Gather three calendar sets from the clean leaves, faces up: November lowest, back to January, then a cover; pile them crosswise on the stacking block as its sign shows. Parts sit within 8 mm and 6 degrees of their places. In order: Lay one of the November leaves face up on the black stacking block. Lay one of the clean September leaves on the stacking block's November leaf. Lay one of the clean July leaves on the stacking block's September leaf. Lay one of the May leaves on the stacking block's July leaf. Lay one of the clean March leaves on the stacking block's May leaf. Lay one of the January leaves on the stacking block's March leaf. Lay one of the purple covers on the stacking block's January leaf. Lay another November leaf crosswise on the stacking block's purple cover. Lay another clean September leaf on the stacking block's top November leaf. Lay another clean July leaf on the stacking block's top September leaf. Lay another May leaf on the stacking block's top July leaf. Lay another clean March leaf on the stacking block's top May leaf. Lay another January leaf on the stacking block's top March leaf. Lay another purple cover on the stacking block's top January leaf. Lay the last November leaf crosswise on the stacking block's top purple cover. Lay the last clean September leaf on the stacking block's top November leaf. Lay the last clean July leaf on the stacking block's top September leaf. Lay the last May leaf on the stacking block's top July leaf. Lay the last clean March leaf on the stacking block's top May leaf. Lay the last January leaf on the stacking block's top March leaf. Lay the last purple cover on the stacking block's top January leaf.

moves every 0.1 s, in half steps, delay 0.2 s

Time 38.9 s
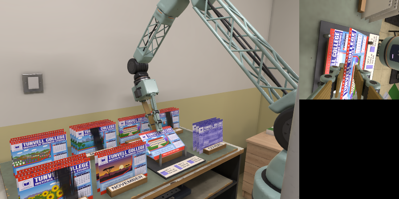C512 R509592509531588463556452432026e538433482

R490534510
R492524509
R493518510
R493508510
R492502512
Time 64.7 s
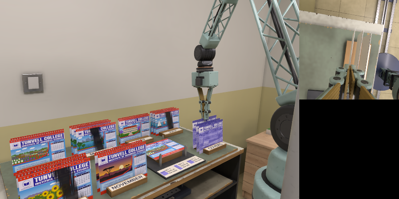C512 R577577536506600493563491423000e594404468

R427460493
R420476489
R430488488
R444496490
R452498492
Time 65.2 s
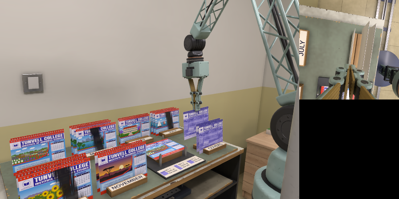C512 R560567533508599493563490423000e589402461

R444498486
R428496477
R412494466497500498500
R404494456492500494500
R404496449484500491500
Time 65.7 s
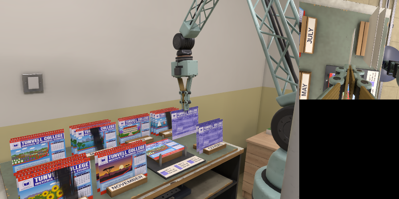C512 R542565527509599492563488423000e581402459

R414500445477500487500
R435502450477502487500
R455504457480502491500
R471504461485502494500
R476506464486500495500
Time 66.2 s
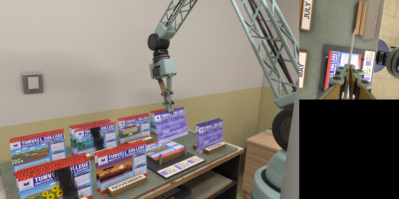C512 R525565515520596478560471426000e564409463

R471514454482500490500
R464522443480500486500
R467536448483500486500
R481542465488500492500
R494538484
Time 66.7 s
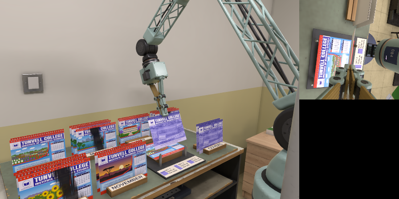C512 R517570503529590467557455431000e552416466

R501526496
R502512501
hold
hold
hold
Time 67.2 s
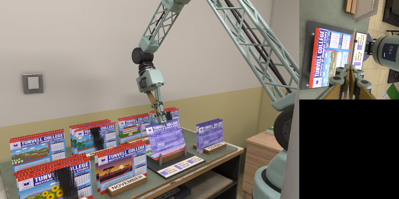C512 R516576501529588464556453432000e549419470

R500500500500500500520
hold
hold
hold
hold
